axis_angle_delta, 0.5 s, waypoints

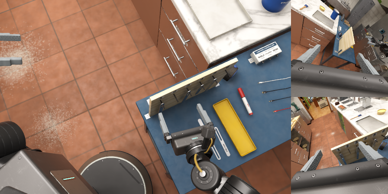R 474 -8 401, 45 78 -43, 85 -52 -6, 110. L 264 477 444, 77 -51 -38, -36 -84 41, 110. Base. Camera 295 -36 1122, 19 19 -96, 70 -71 0

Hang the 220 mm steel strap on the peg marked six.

right position: -1.0 -0.8 -9.3; rotation: 0.53 -0.48 0.69 8.9; gripper: 6.2
left position: 0.0 0.0 0.0
base: 0.0 0.0 0.0
